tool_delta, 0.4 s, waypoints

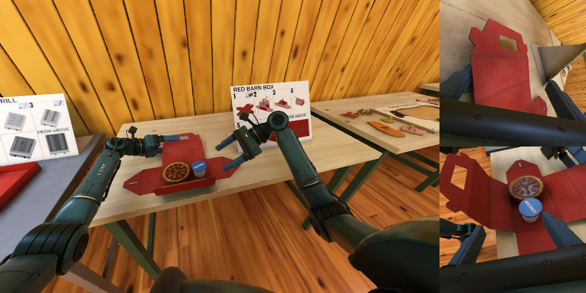R 10 332 396, -82 54 -16, -24 -8 97, 90. L -221 387 550, 67 37 64, 65 -70 -28, 110. Base. Camera 1263, 0 59 81, 100 0 0

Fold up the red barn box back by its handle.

R444547542504497509500 L499500501499500500501 B500500500
